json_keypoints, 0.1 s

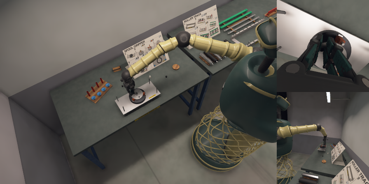R 868 229 961, 0 0 -100, -41 -91 0, 14. Base. Camera 266 916 2289, 34 -44 -83, -88 -47 -11
{"arm": {"points": [867.0, 229.3, 1080.9, 874.5, 244.8, 960.9, 860.6, 214.0, 960.9]}, "base": [0.0, 0.0, 0.000]}

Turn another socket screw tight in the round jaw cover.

{"arm": {"points": [868.2, 235.7, 1080.5, 868.1, 252.9, 960.5, 869.1, 219.0, 960.4]}}
